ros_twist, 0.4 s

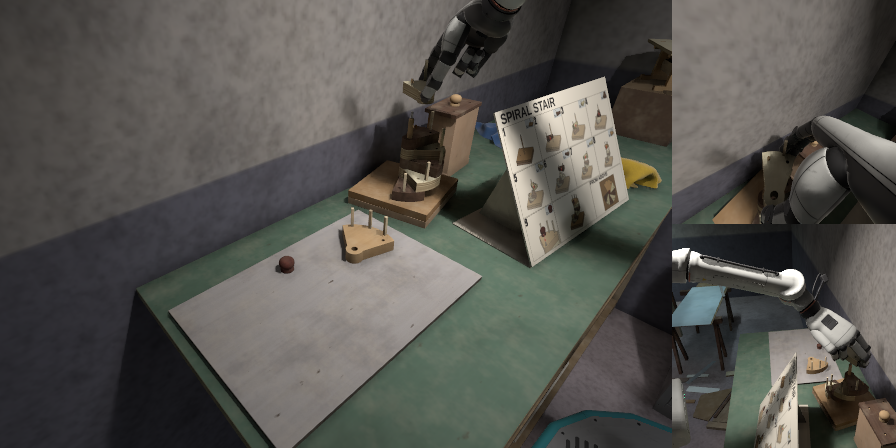R 741 -202 1126, 42 11 -90, 24 -97 -1, 93, tips 21 10 177, 34 124 178, 9 124 178, -15 61 80, -31 60 72. Base. Camera 525 635 1349, 38 -73 -56, -89 -46 -1

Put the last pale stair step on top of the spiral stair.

twist: {linear: {x: 0.006, y: -0.059, z: -0.055}, angular: {x: -0.01, y: -0.02, z: -0.13}}
gripper: {position: 0.078}
thumb: {thumb_x: 0.000, thumb_y: 0.000, thumb_z: 0.000}
index: {index_x: 0.000, index_y: 0.000, index_z: 0.000}
middle: {middle_x: 0.000, middle_y: 0.000, middle_z: 0.000}
ring: {ring_x: 0.000, ring_y: 0.000, ring_z: 0.000}
little: {little_x: 0.000, little_y: 0.000, little_z: 0.000}
cmd_vel: {linear: {x: 0.000, y: 0.000}, angular: {z: 0.000}}
